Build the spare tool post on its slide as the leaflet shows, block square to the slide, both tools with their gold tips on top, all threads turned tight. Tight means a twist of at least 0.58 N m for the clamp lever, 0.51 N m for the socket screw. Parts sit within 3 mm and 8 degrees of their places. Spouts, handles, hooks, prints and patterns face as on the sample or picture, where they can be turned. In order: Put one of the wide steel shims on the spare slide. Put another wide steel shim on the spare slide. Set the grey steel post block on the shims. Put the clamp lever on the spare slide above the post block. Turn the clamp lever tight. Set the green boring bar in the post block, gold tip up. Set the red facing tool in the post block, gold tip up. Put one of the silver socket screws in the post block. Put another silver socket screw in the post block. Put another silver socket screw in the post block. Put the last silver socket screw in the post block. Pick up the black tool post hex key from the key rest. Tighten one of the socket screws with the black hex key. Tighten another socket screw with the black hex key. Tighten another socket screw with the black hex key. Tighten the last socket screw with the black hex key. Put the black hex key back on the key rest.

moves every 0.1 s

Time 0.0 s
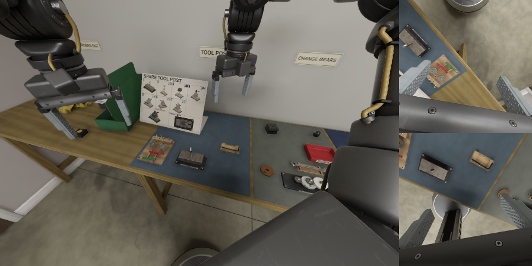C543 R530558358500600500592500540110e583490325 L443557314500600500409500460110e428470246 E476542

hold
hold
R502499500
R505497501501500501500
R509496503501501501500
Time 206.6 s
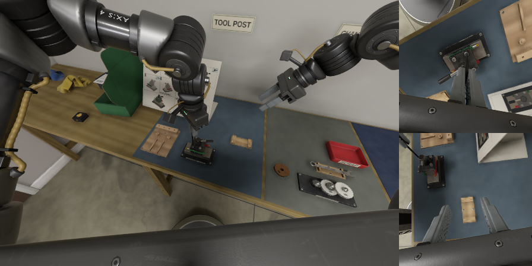C552 R560584350444582514524500597050e642543300 L498601328501600500452500588004e440511317 E496551

L501501496500556500500e502494497
L500500496500557499500e501495497
L499500496500557499500e501493496
L498500496500557500500
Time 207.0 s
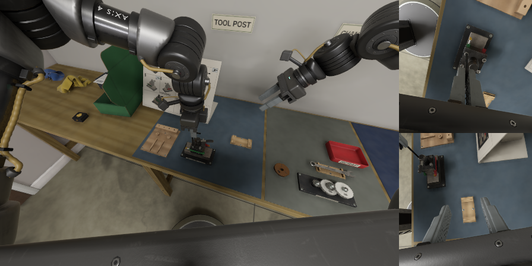C552 R560584350444582514524500597050e642543300 L498601327501600499531500595004e440508315 E496551

L498500496500558500500
L497500497500558500500
L496500498500558500500e504489493
L496500498500557500500e504488492
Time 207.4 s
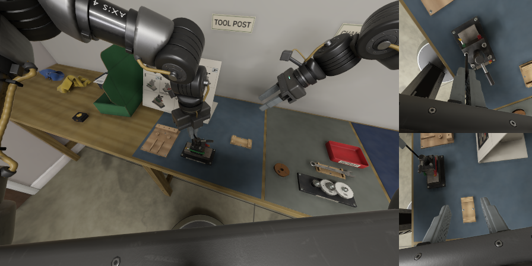C552 R560584350444582514524500597050e642543300 L497601325500600499592500540004e441504313 E496551

L496500499501557500500e504489493
L496500500501558500500e504490493
L496500501500558500500e504491493
L496500502500558501500e505491493
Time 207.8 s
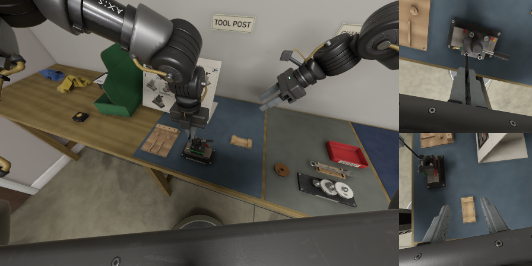C552 R560584350444582514524500597050e642543300 L495601325499600499591500460004e443499310 E496551

L497500503500558500500e505491494
L497500504500557500500
L498500504501557500500
L499500504501554500500
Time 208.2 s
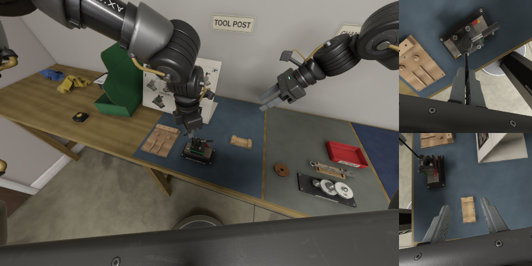C552 R560584350444582514524500597050e642543300 L494601327499600500532500405004e445496308 E496551

L500500503501535500500
L500500501501514500500
hold
hold
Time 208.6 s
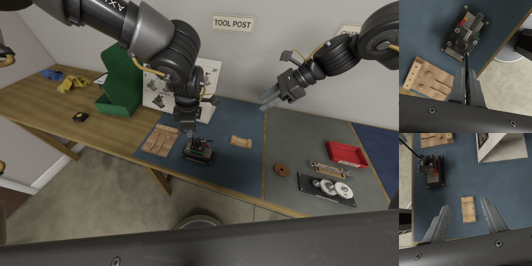C552 R560584350444582514524500597050e642543300 L494601327498600501502501400004e446495307 E496551

L500500502500515499500e502497497
L500500503500527500500
L500500502501522500500
hold
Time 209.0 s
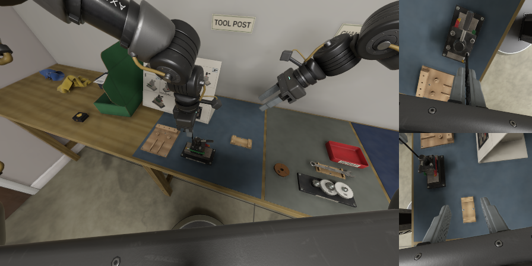C552 R560584350444582514524500597050e642543300 L494601328499600501480501402004e447494306 E496551

hold
hold
L500500501499507500500
L500500501499511500500
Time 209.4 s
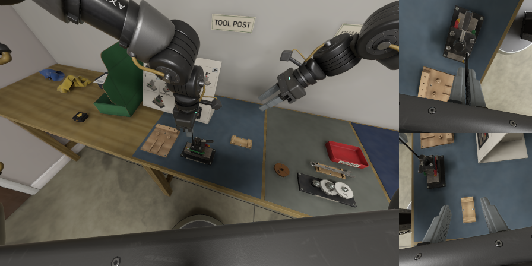C552 R560584350444582514524500597050e642543300 L494601328499600501477501403004e447494305 E496551

hold
hold
hold
L499500499499496499500
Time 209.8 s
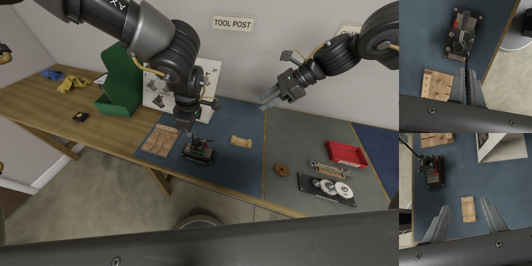C552 R560584351444582514524500597050e642543300 L494601328499600502473501404005e447494305 E496551

L499500499499489500500
L499500499499491500500
hold
hold
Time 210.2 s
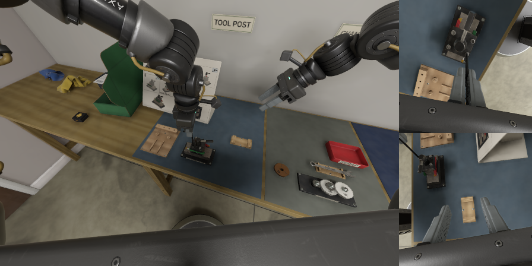C552 R560584350444582514524500597050e642543300 L494601328499600501484501401004e446495306 E496551

hold
L500500500
L500495500
L500484500
L501474500501493499500
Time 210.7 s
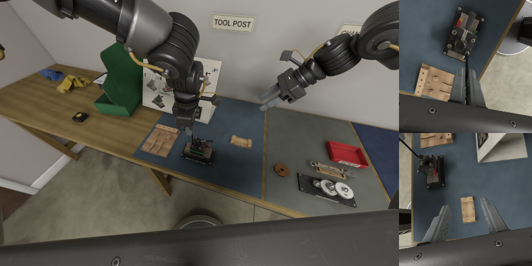C552 R560584350444582513524500597050e642543299 L494597328499600501485501401004e445493304 E496551

L502472499502479496500e486486489
L504475499502463493500e480491493
L507475501501453490500e477495496
R494503500499497500472 L512480502500447489500e480501500
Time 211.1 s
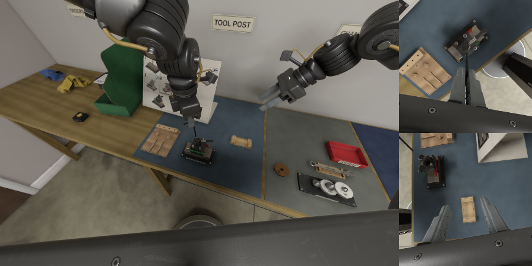C552 R560584350444582513523500597050e642543300 L497586328509599505539502408004e438489302 E496551

R485508499498492502500 L518488502498445488500e487506505
R474514497495483506500 L522498503496445487500e492512510
R464519495492473510500 L522505504495446486500e494516514
R459522493490466514500 L521510504493445485500e494520516
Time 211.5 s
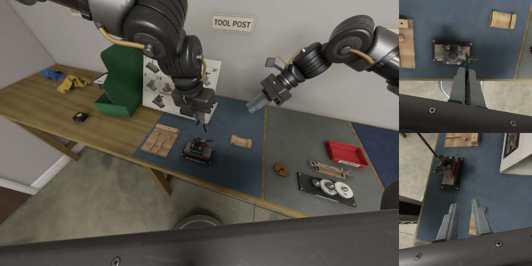C552 R548590349436576488493509599022e635546308 L505586329521597512592485464004e434493305 E496551

R458521492490464517500 L519513505491446484500e495521517
R461518490490467519500 L519514504490449483500e496523517
R465515490492472519500 L519514503490453484500e498523516
R471513490494478516500 L517513503490459486500e500522514
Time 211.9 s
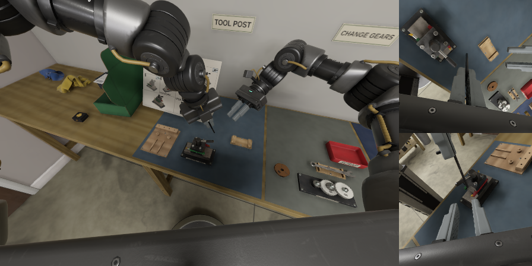C552 R533597345433554449448514584022e616551323 L514592331533593517586463535004e433503312 E496551

R476512490495483513500 L516511505491467488500e502519511
R482510491497488510500 L513509505493476491500e502515509
R488507493498493506500 L509506504495485494500e502510506
R494503495499497503500 L505503503498492496500
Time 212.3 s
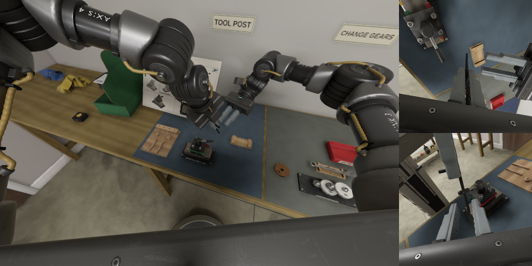C552 R526601342436543437434510574022e604553329 L518595333538590520566459563004e434509316 E496551

hold
hold
hold
R499500500
R496502497
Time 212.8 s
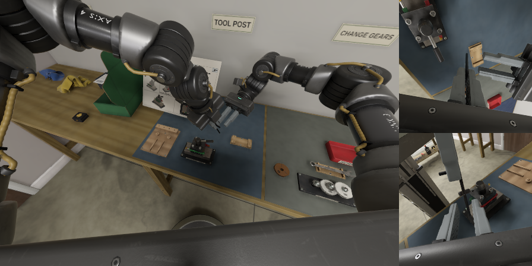C552 R526601341435542437434510574022e603553330 L518595333538590521565458563004e434510316 E496551

R492505492
R489507488
R488508487500500499500
R491506490
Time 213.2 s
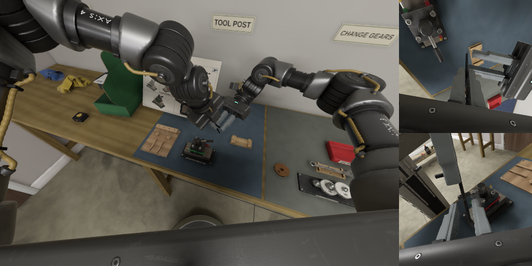C552 R521604337436543436434510574022e605558329 L518595333538590521565458563004e434510316 E496551

R495503495
hold
hold
R500499500500500500478
hold
